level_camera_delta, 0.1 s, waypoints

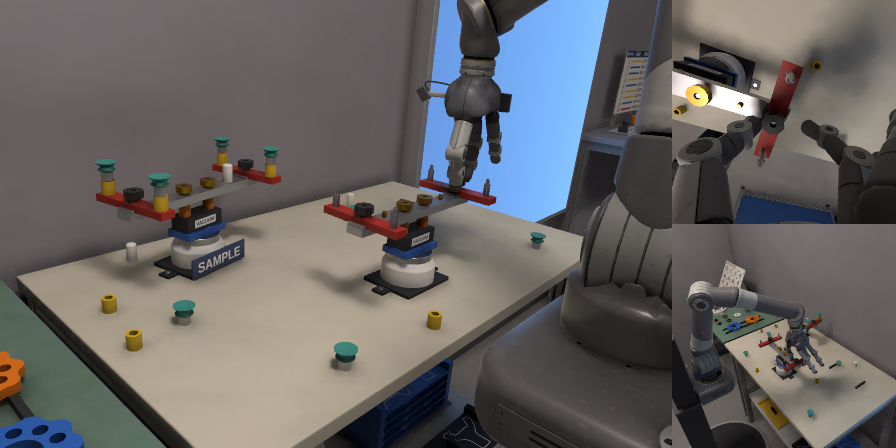R 249 254 1002, 0 100 0, 47 0 88, 50, tips 0 -41 177, 30 124 157, 0 33 178, -30 124 157. Base. Camera 428, 2 34 94, 100 -6 0

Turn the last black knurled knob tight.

R496500500500500500499t500501500i500499502m500500500r500500500 B501500500
